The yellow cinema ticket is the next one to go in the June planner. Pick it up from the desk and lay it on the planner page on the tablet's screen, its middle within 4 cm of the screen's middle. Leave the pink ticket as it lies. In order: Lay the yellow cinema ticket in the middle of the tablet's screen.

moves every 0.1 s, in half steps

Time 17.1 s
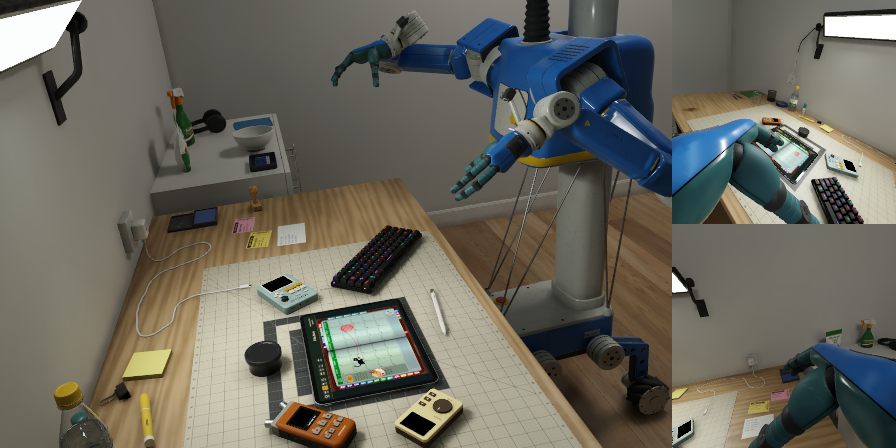C524 R506581653464566434409489539096t515488623i521606624m504606625e539584751 L554612533428561533539497592096t515512623i521394624m504394625e668630537

R502498502 L502496502
B500502500
B501507500
L502498500 B503515500
B505524500
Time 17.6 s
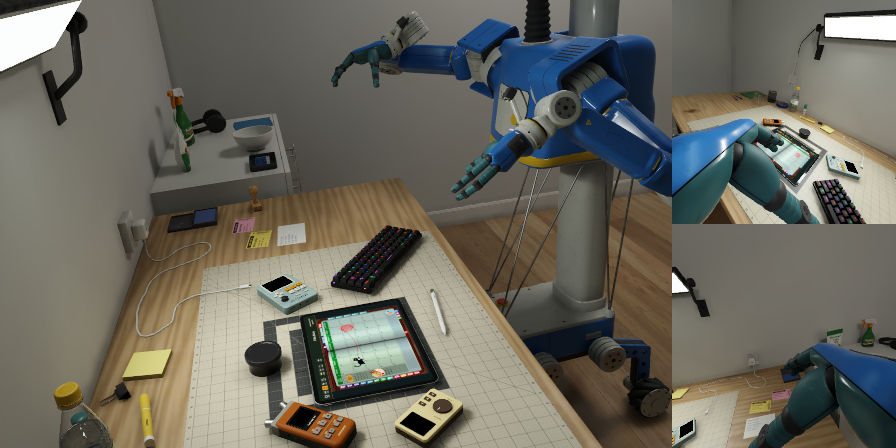C524 R506581650464565433409490539096t515488623i521606624m504606625e539584749 L554612531428561532539497592096t515512623i521394624m504394625e668629534

B506532500
B507539500
B509544500
B510550500
B511556500
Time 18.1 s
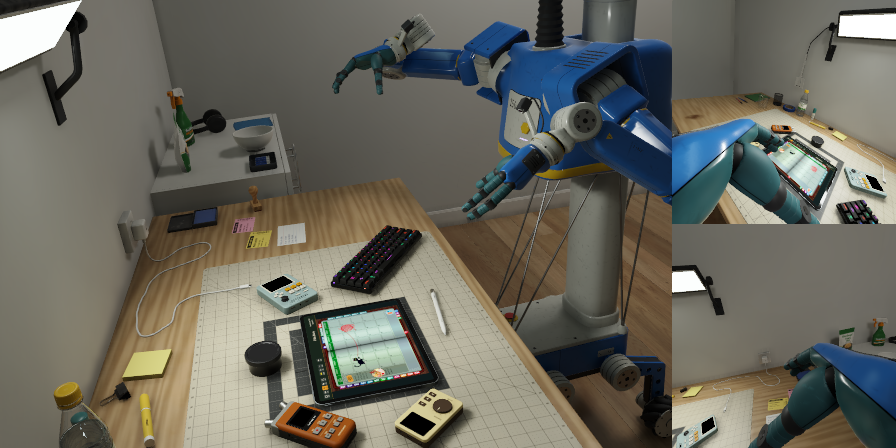C524 R507581629464566434409490539096t515488623i521606624m504606625e539584727 L555612510428561533539497592096t515512623i521394624m504394625e669630513

B512561500
B513566500
B513569500
B513572500
B514573500
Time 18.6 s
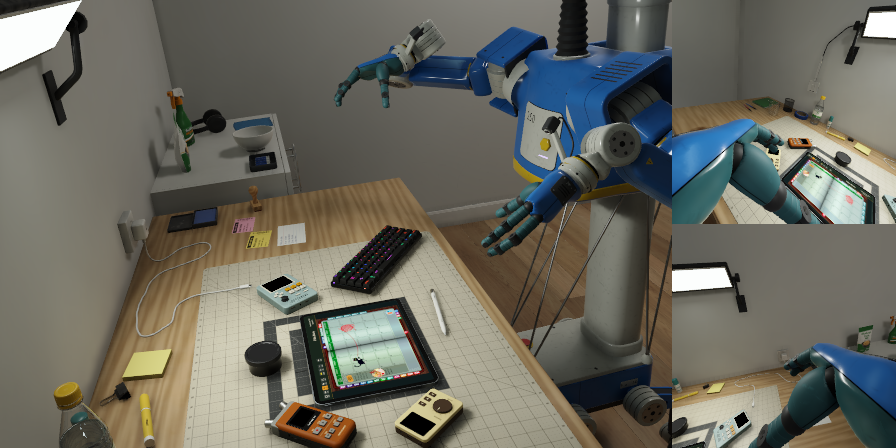C524 R508581590464566434409490539096t515488623i521606624m504606625e540584693 L556612471428561533539497592096t515512623i521394624m504394625e670630479

B514574500
B514574500
B514573501
B514571501
B513568500
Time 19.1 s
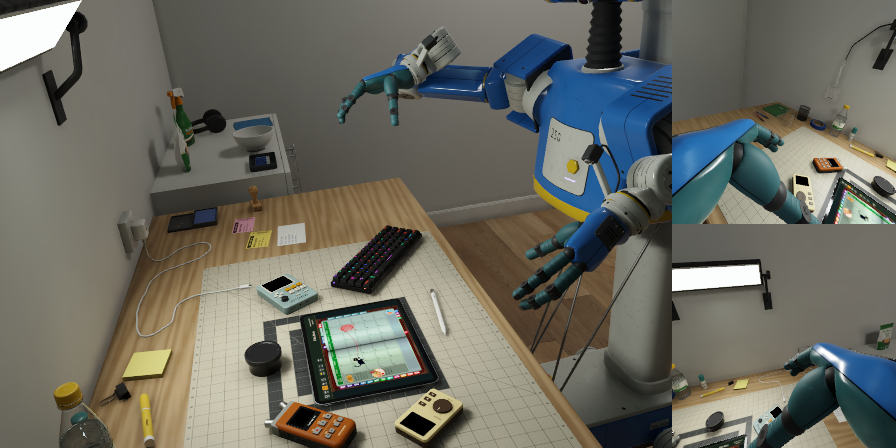C524 R510581551464566434409489539096t515488623i521606624m504606625e541584654 L557612432428561533539496592096t515512623i521394624m504394625e671629440

B513565500
B512560500
B511554500
B509549500
B508543500
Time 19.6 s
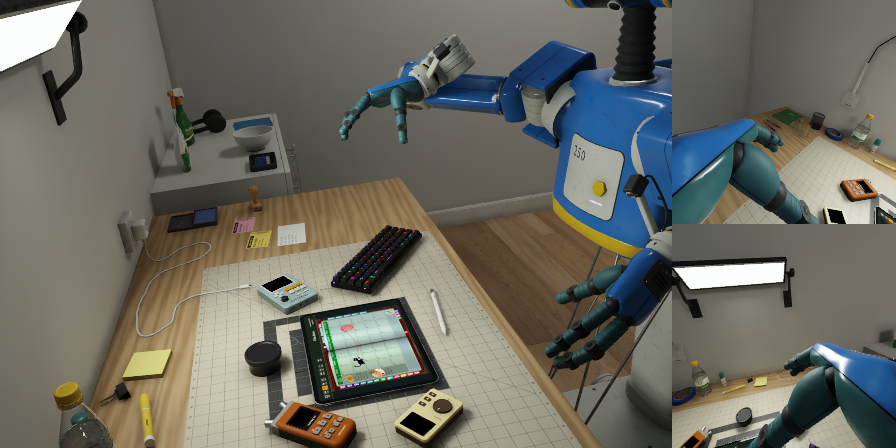C524 R510581524464566434409489539096t515488623i521606624m504606625e543584623 L558613404428561533539496592096t515512623i521394624m504394625e672629409

B507536500
B506529500
B504522500
B502514500
B502506500
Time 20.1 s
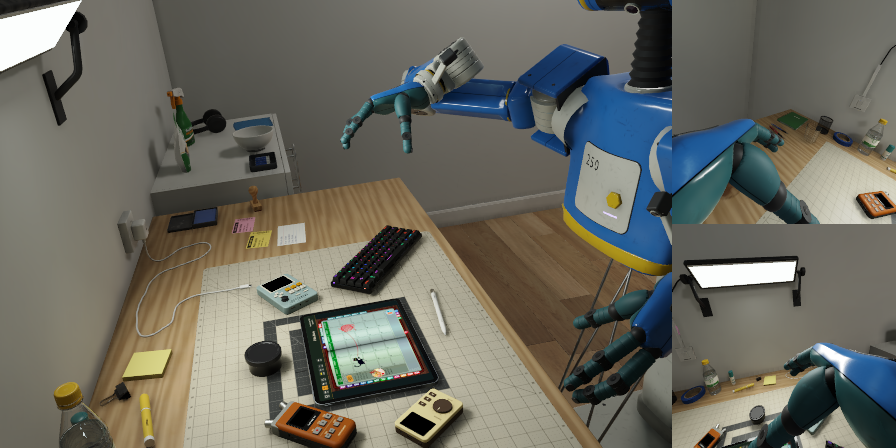C524 R511581509464566434409489539096t515488623i521606624m504606625e543584609 L559613390428561533539496592096t515512623i521394624m504394625e673629395

B510500500
B524497500
B539496500
B546496500
B545496500
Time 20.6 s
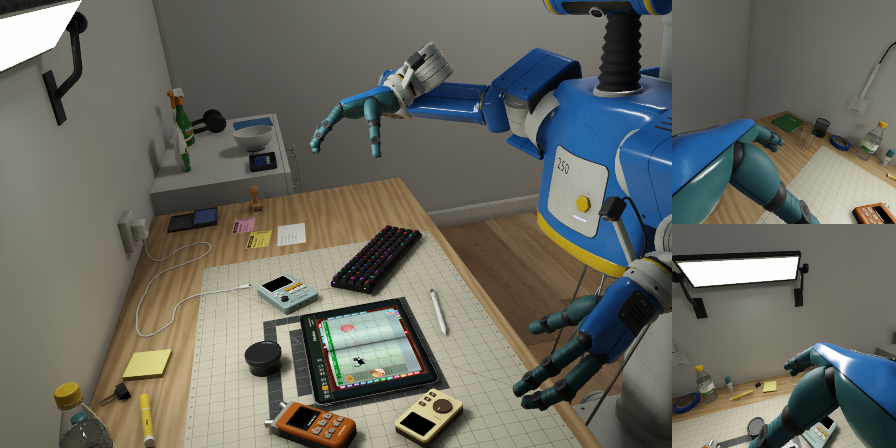C524 R494582508464566434409490539096t515488623i521606624m504606625e529584607 L542612388428561533539497592096t515512623i521394624m504394625e659629393

B535497500
B518498500
hold
hold
hold
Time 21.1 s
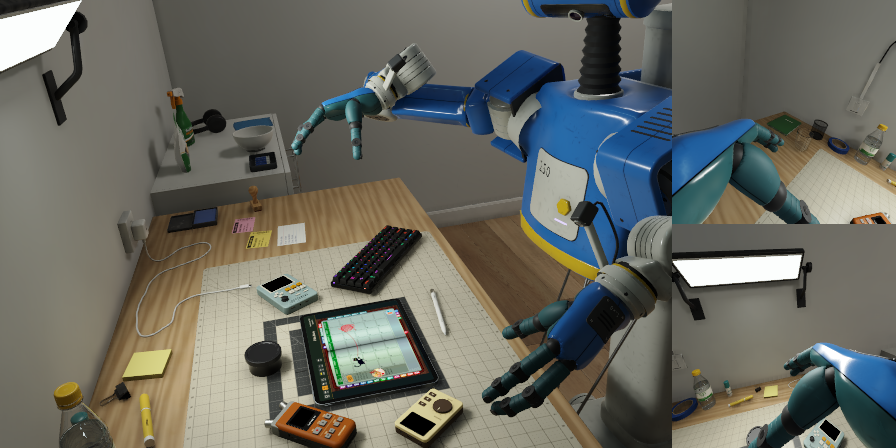C524 R489581507464566434409489539096t515488623i521606624m504606625e520584605 L536612388428561533539497592096t515512623i521394624m504394625e650630392

hold
hold
hold
hold
hold
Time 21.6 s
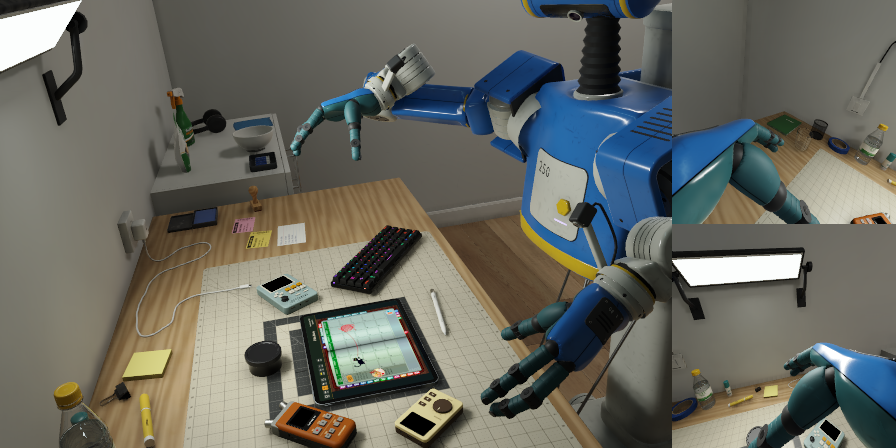C524 R488581507464566434409490539096t515488623i521606624m504606625e520584606 L536612387428561533539497592096t515512623i521394624m504394625e650630392

hold
hold
hold
Ri498500500m500487500
Ri496500500m500461491
Ri495500500m501443468
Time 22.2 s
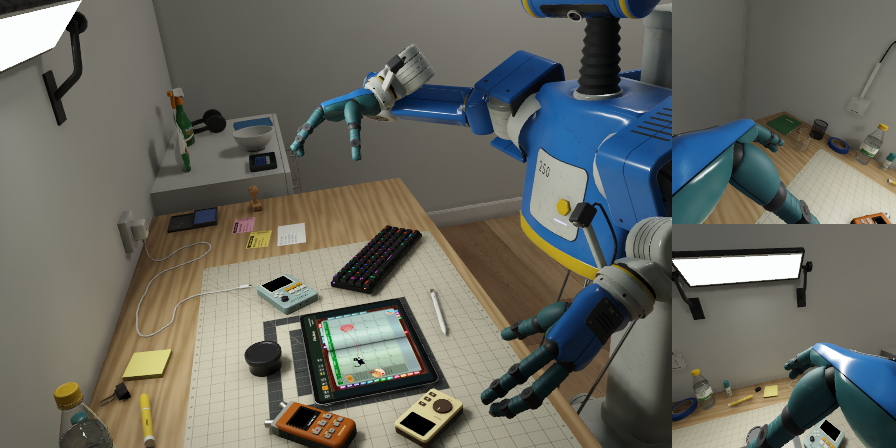C524 R488581507464566434409490539095t515488623i519606624m504591625e520584606 L536612387428561533539497592096t515512623i521394624m504394625e650630392

Rm502453453
Ri498500500m502476459
hold
hold
hold
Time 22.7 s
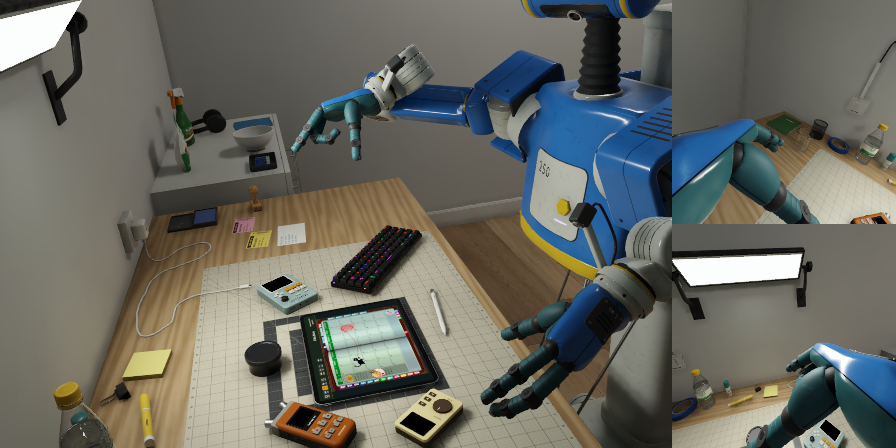C524 R488581507464566434409490539072t515488623i516605624m506544575e520584606 L536612387428561533539497592096t515512623i521394624m504394625e650630392

R483502544499512496500t500502501i499498501m500500499
R463510585495522493500t500508502i500492502m500500498
R453520610493528491500t500504501i500497501m500500499
R453528608495528493500t500501500i500501500e566500573
R456536603495528493500t500498499m500500501
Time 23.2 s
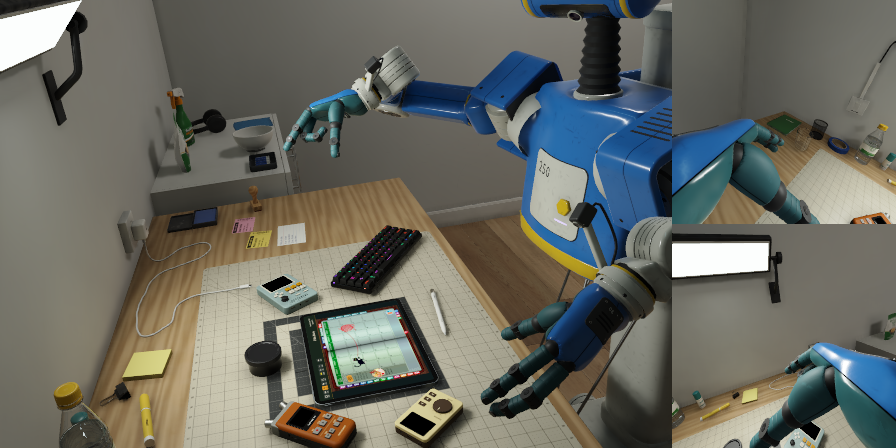C524 R479585525457566438416496554065t515492624i515602625m506544574e531585619 L536612388428561533539497592096t515512623i521394624m504394625e650630392

R457542599495526493500
R457550595495524493500t500499500
R457554595495524493500
R457558593497524493500
R460558591499524494500e545488525
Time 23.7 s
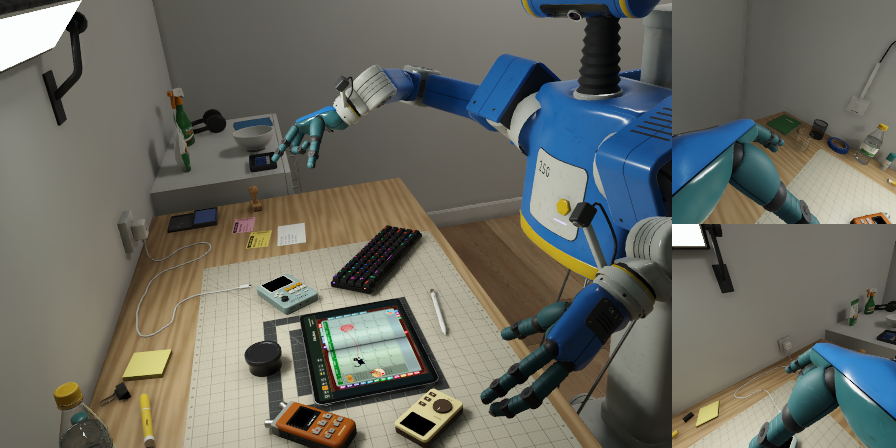C524 R468598550448566446430504571068t515491624i515603625m506544574e547584631 L536612388428561533539497592096t515512623i521394624m504394625e650630392

R460562587501522492500
R461564585501522492500
R461568585502524488500
R461568585504524486500
R461570583506524485500
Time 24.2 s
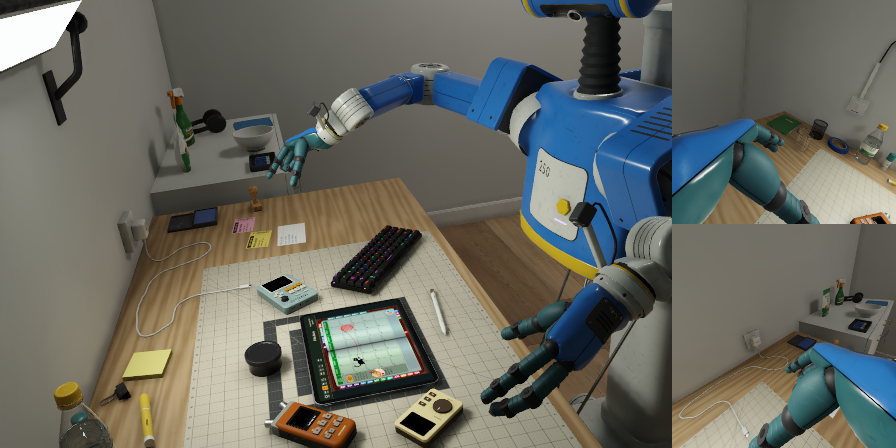C524 R457616572445572457446508584068t515490624i515603625m506544574e553585634 L536612388428561533539497592096t515512623i521394624m504394625e650629392

R462568579509522483500
R462570577511524479500
R462570577512524477500
R460572577514524476500e461536476
R460570575514524474500e454534469
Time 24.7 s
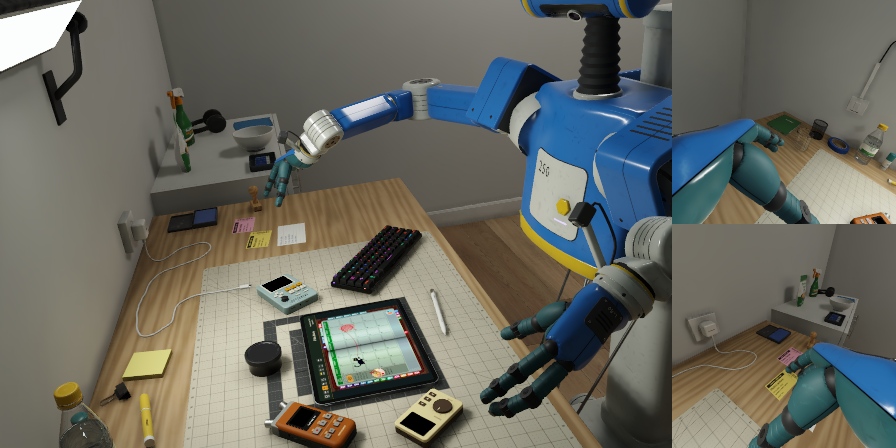C524 R447635593453584475466509593068t515490624i515603625m506544574e547593631 L536612388428561533539497592096t515512623i521394624m504394625e650630392

R462568573514526472500
R465566570514526472500
R466564566512526472500
R464562565512526472500
R464558561512528474500
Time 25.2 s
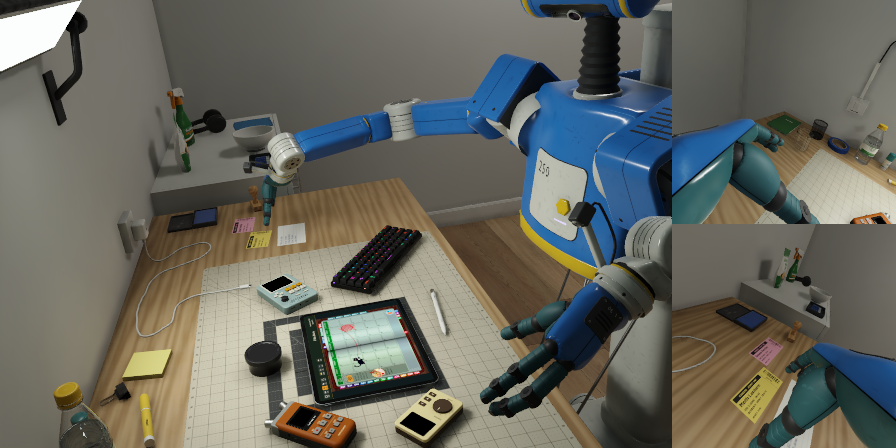C524 R438653612473596493489504599068t515490624i515603625m506544574e533603619 L536612388428561532539497592096t515512623i521394624m504394625e650629392

R469552556510526477500
R482532536506518487500
R494508515
hold
hold
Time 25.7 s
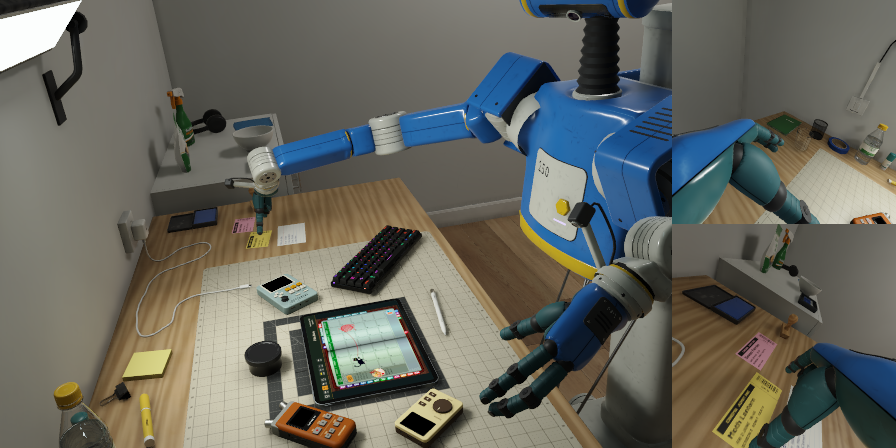C524 R434661620483599500502500600068t515490624i515603625m506544574e525606609 L536612388428561533539497592096t515512623i521394624m504394625e650629392

hold
hold
hold
R504494501
hold
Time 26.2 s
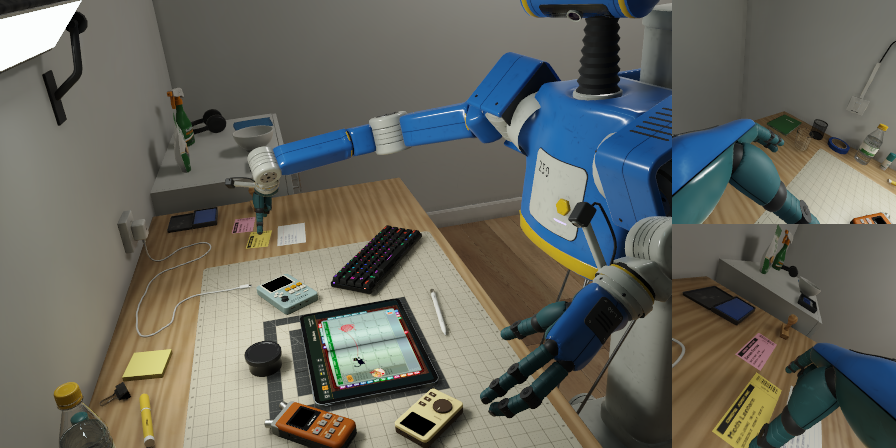C524 R435661620483598500502500600068t515490624i515603625m506544574e525606609 L536612388428561533539497592096t515512623i521394624m504394625e650630392

hold
hold
R486520498
R474544496
R477552494
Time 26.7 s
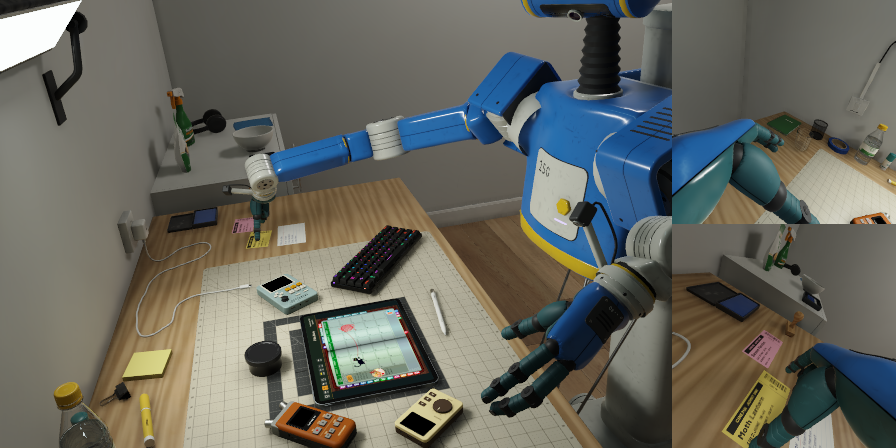C524 R431667620483599500502500600068t515490624i515603625m506544574e523608605 L536612388428561533539497592096t515512623i521394624m504394625e650630392

R488540496
R500520500
R504506501
hold
hold
Rt499508501i499494501
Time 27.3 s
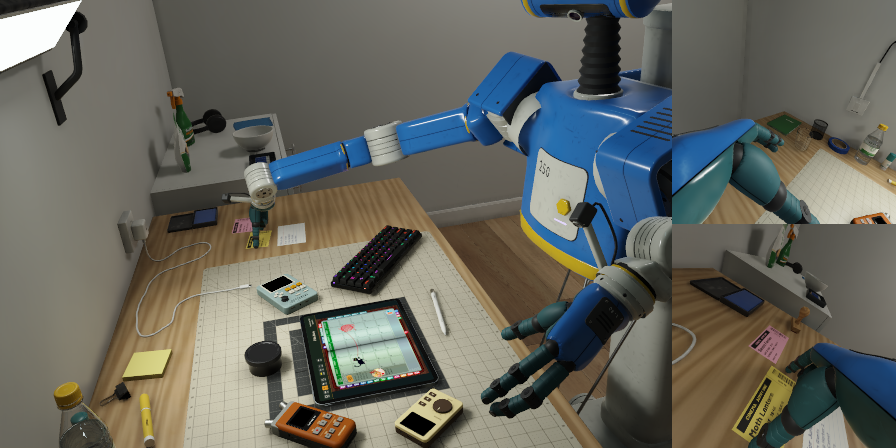C524 R430670619482598500502500600068t516490624i515603625m506544574e521610602 L536612388428561533539497592096t515512623i521394624m504394625e650629392

Rt499514501i499488501
hold
Rt499512500i500492499
Rt500511500i501491500
Rt500503500i501499500
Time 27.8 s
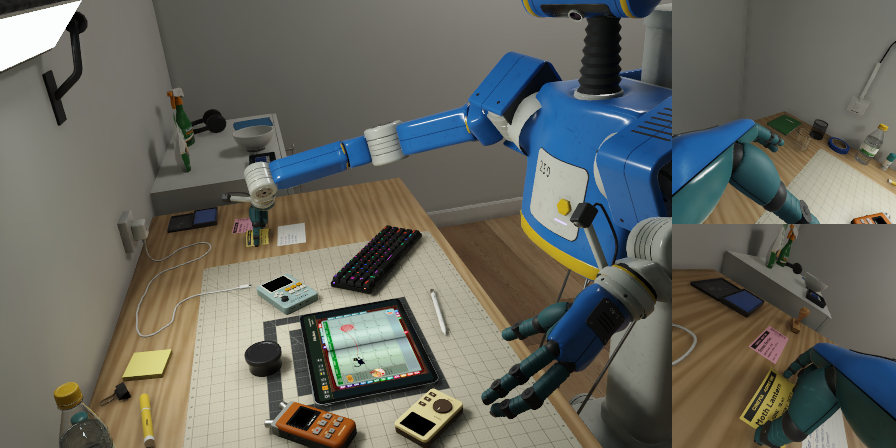C524 R430670619482598500502500600049t515503624i515591625m506544574e521610602 L536612387428561533539497592096t515512623i521394624m504394625e650630392

Rt500509501i500493501m500500498
Rt500510500i500491500m500500497
Rm500500497
Rm500500497
Rt500510500i500493500m500500497
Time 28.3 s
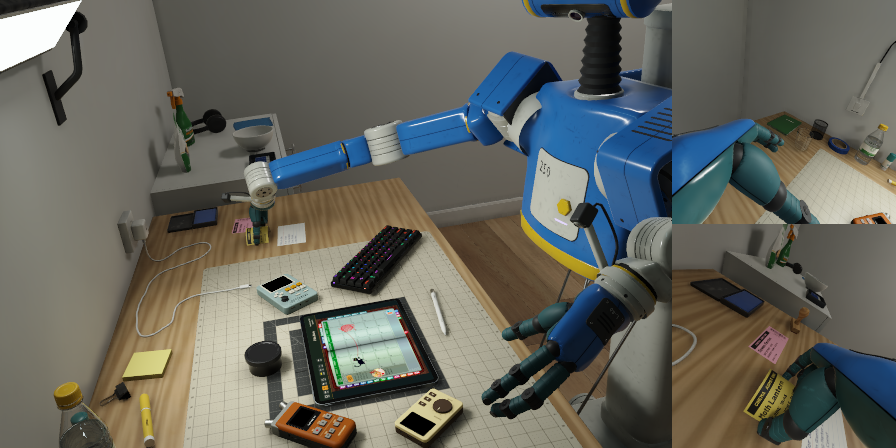C524 R430670619482598500502500600040t515509624i515584625m506544571e521610602 L536612387428561533539497592096t515512623i521394624m504394625e650629392

Rt500510500i501493500m500500497
Ri501493500m500500497
Rm500500497
Ri500498500m500500497
Rm500500499
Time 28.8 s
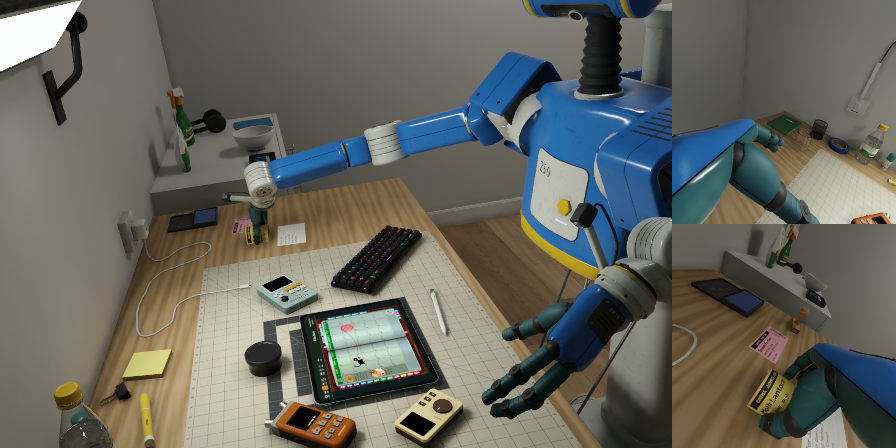C524 R430670619482598500502501600032t516514624i516578625m506544566e521610602 L536612387428561533539497592096t515512623i521394624m504394625e650629392

R504498503
R507478497t500502500i499500500m500500503
R511452481502498502500t499499500i499502500m500500506
R523432457501496506500t499496500m500500506e522472542
R536428435500494510500i500502500m500500506
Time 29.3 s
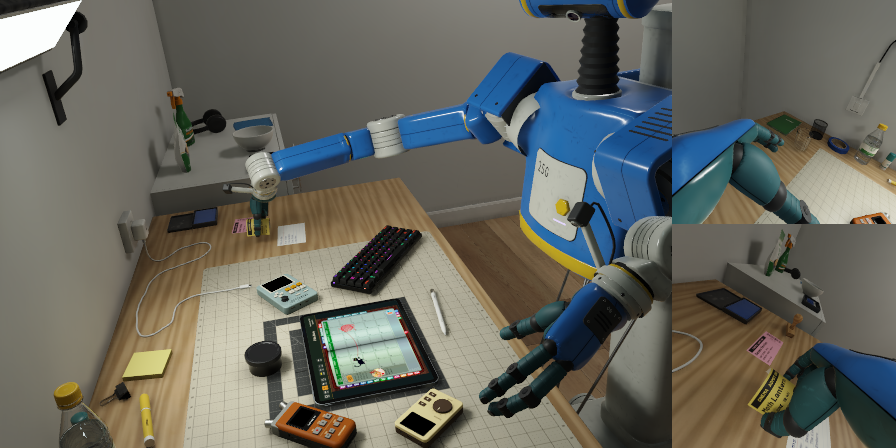C524 R433660613480598501500500600032t515515624i515579625m506544572e524607607 L535612388428561533539497592096t515512623i521394624m504394625e650630392

R545438420498492512500t500498500
R546450410498492514500
R547458406498492512500
R549464402498492512500
R552470401498492510500e500500500
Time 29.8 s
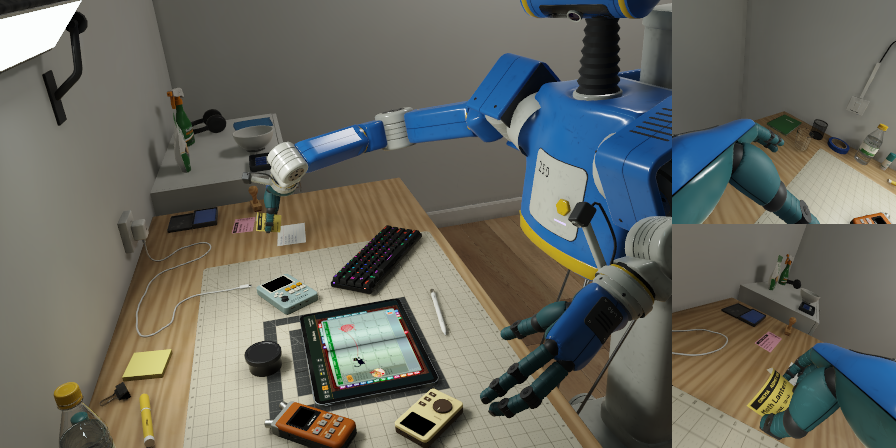C524 R444649590468595498493500600033t515513624i515580625m506544575e529605614 L536612388428561533539497592096t515512623i521394624m504394625e650630392

R552474399499492508500
R550478398499492506500
R550482398497490506500
R550486398497490504500
R550486398499490504500e472502461
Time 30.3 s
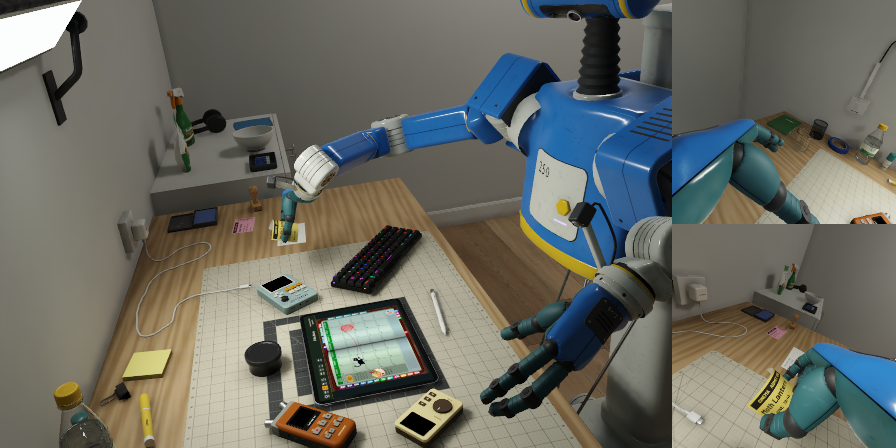C524 R457645564463593494485500599033t515513624i515580625m506544575e526608610 L536612388428561533539497592096t515512623i521394624m504394625e650630392

R550490396500492502500e462466460
R550492398500492500500e456444455
R550494398498492498500e454438444
R550498400499490496500e457446437
R549500402501490494500e459454425
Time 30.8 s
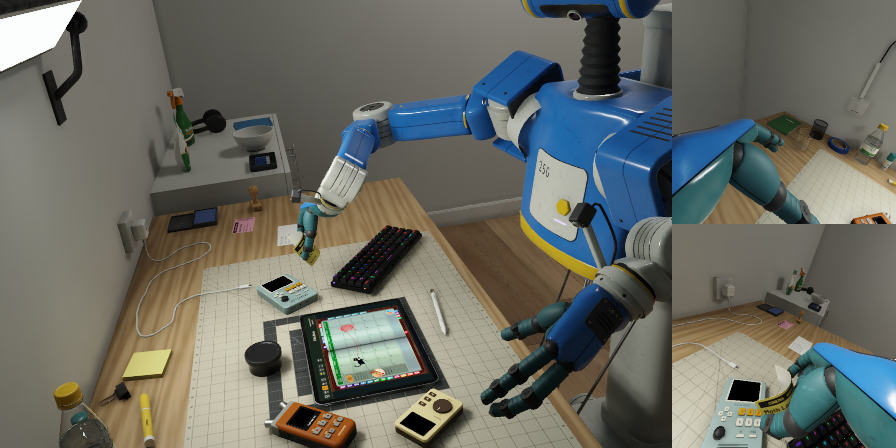C524 R469644537464593492477500597033t515513624i515580625m506544575e515597597 L536612387428561533539497592096t515512623i521394624m504394625e650630392

R550502400501490492500e462460417
R548506400502492490500e467466414
R548508400502492490500e472478405
R548512400502492490500e479486402
R547518402502490488500e485486399
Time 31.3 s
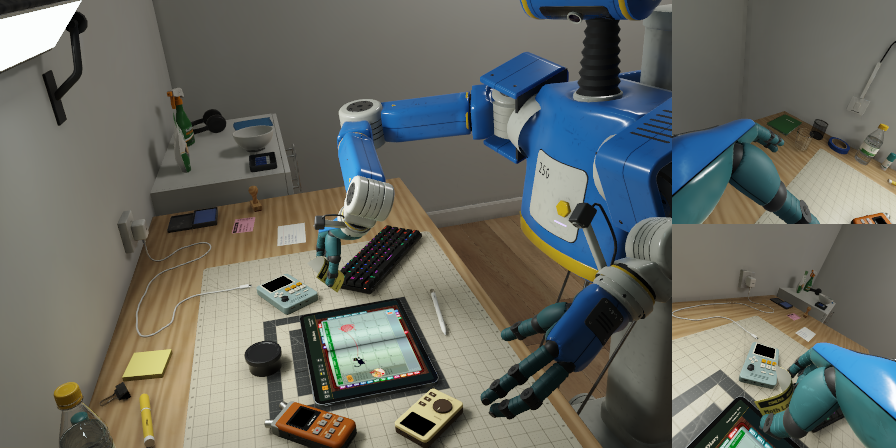C524 R481647511472596492470500595033t515513624i515580625m506544575e507590574 L536612387428561533539497592096t515512623i521394624m504394625e650630391

R547522404502490486500e491478398
R547530406504490486500e496470392
R544538410504492488500e507464386
R539548419504494488500e514474397
R529552440501494492500e514506423 Le498502498
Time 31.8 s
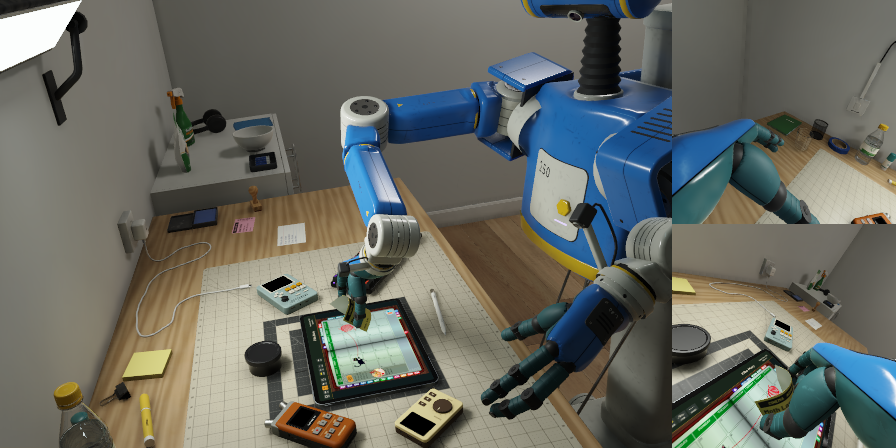C524 R491656490482598494464499593033t515513624i515580625m506544575e507583546 L536612387428561533539497592096t515512623i521394624m504394625e650630392

R520550461
R511540481
R507532495
R502514500
hold
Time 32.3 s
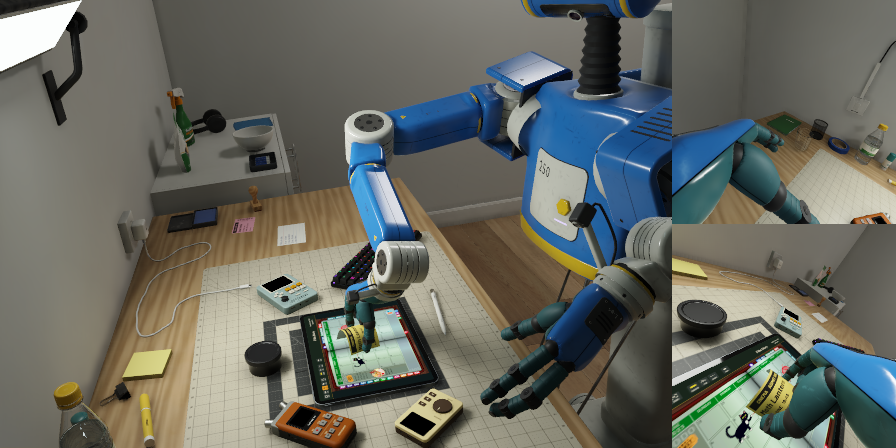C524 R493666484484598493462500593033t515513624i515580625m506544575e509588539 L536612387428561533539497592096t515512623i521394624m504394625e650629392

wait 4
R501498504
hold
hold
hold
Rt500491500i500509500
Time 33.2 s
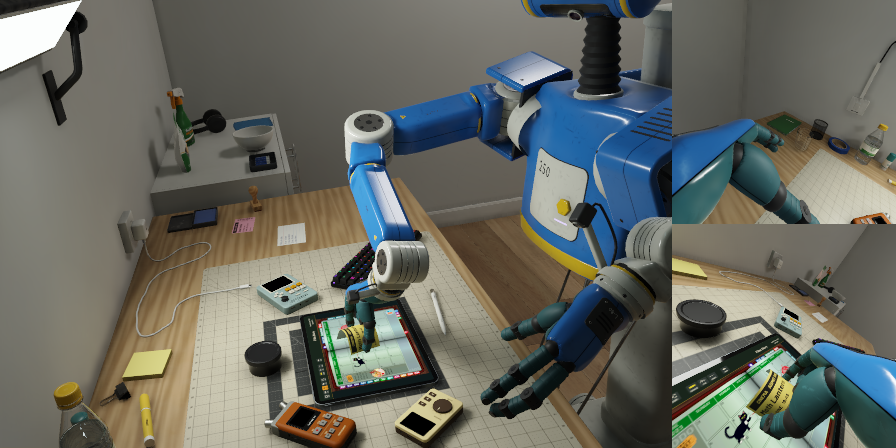C524 R494666484484598493462500593033t515513624i515580625m506544575e509589540 L536612387428561533539497592096t515512623i521394624m504394625e650629392

Rt500479500i500521500
Rt500478499i500520499
Rt500484498i500515498
hold
hold
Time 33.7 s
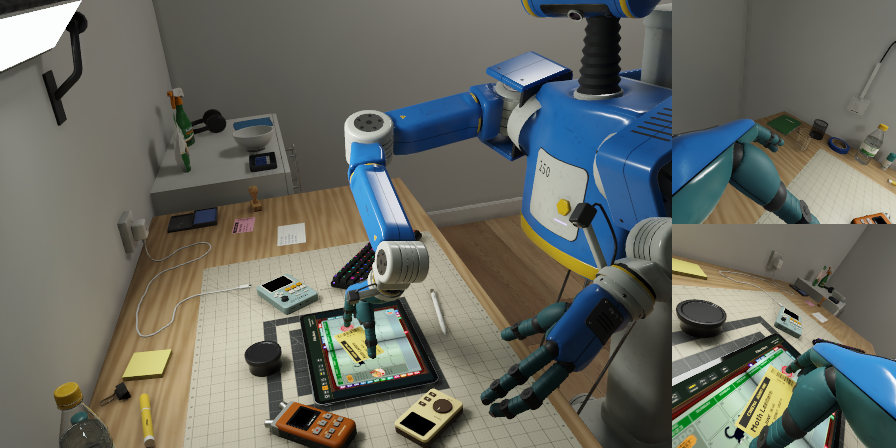C524 R494666484484598493462500593069t515490623i515603624m506544575e509589540 L536612387428561533539497592096t515512623i521394624m504394625e650629392

hold
hold
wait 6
R504470503500498500500t500499500i500501500
R506442503500496500500
R512416504500488500500e498432512
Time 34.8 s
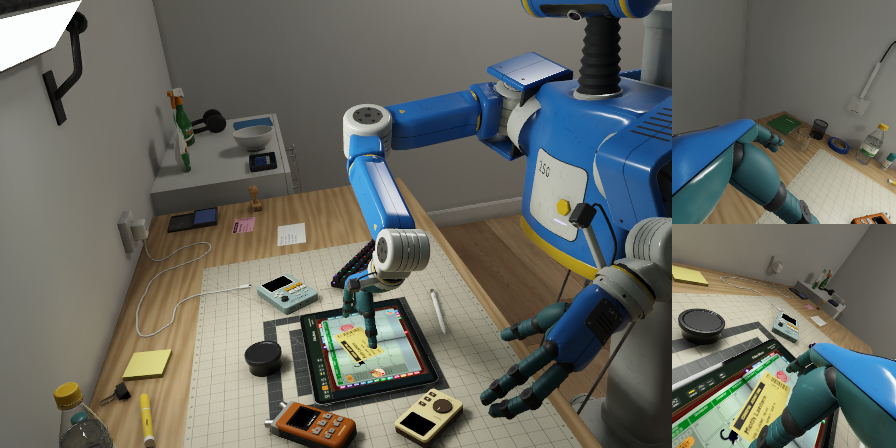C524 R494659484484598493460500592071t515488623i515604624m506544575e508586541 L536612387428561533539497592096t515512623i521394624m504394625e650629392

R519410507500480500500e502414514
R527404508500474500500e510394514
R537410512500472500500e513404518
R545416513500472500500e520404517
R550428514500472500500e519422519
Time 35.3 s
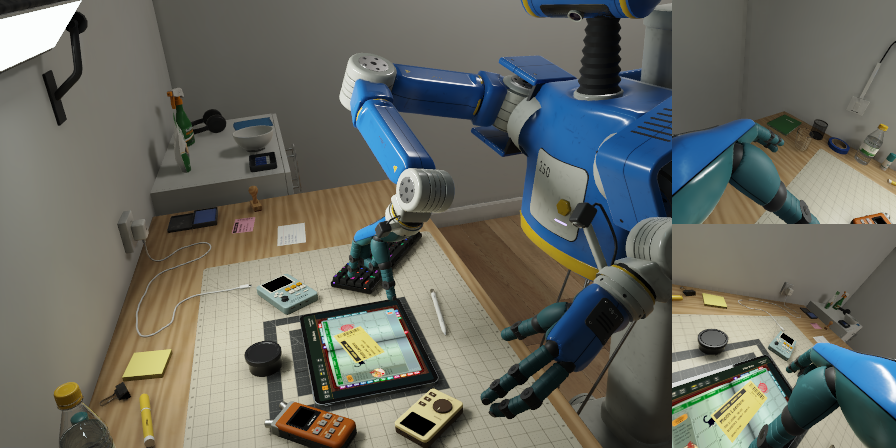C524 R503637486486598489440500580071t515488623i515604624m506544575e511562546 L536612387428561533539497592096t515512623i521394624m504394625e650629392

R535454509500480498500e515452510
hold
hold
R500500502
hold
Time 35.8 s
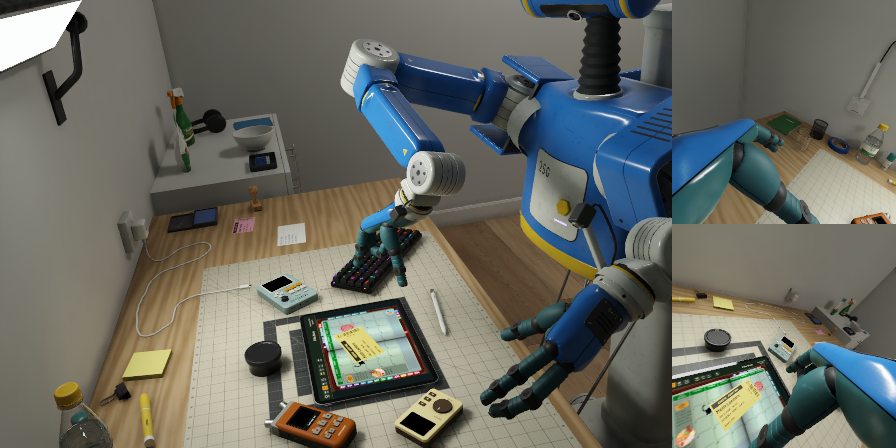C524 R506633487487599489435500576071t515488623i515604624m506544575e513555547 L535612387428561533539497592096t515512623i521394624m504394625e650629392

hold
hold
hold
hold
hold
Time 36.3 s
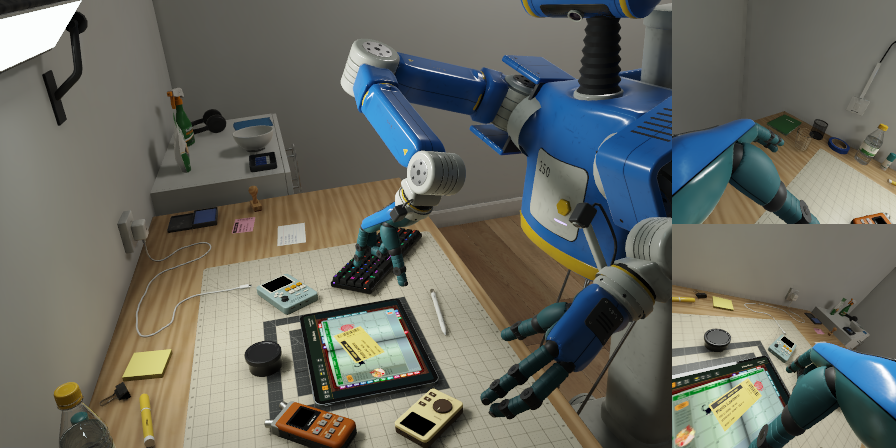C524 R506633487487599489435501576071t515488623i515604624m506544575e513555547 L536612387428561533539497592096t515512623i521394624m504394625e650629392

hold
hold
hold
hold
hold
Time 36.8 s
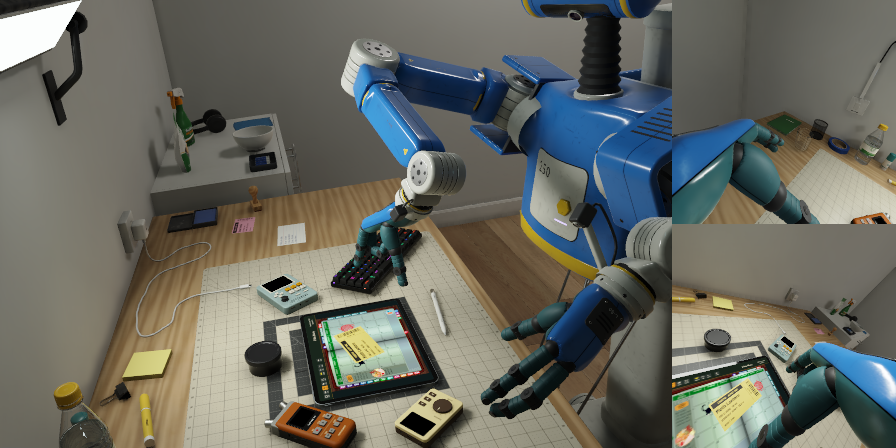C524 R506633487487599488435500576071t515488623i515604624m506544575e513555547 L536612387428561533539497592096t515512623i521394624m504394625e650629392

done
